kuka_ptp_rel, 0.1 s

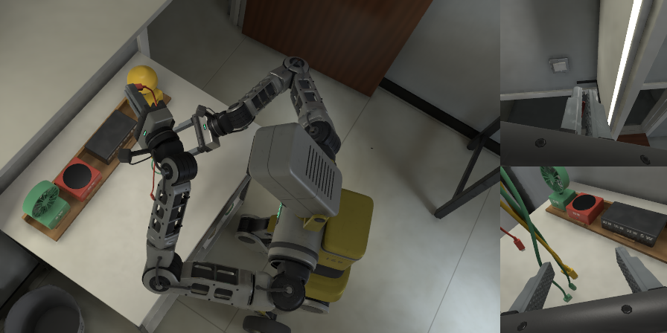R joints 51 63 -50 139 -135 61 -136, 444 -141 201, 73 42 -54, 49 -87 0, 80. L joints 92 10 -36 95 43 -66 103, 515 -47 587, 75 -66 3, -22 -20 96, 7. Torso joints 330. Base. Camera 214 473 1516, 0 -42 -91, -96 -27 12

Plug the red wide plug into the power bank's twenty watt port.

L: GRIP(0.2)
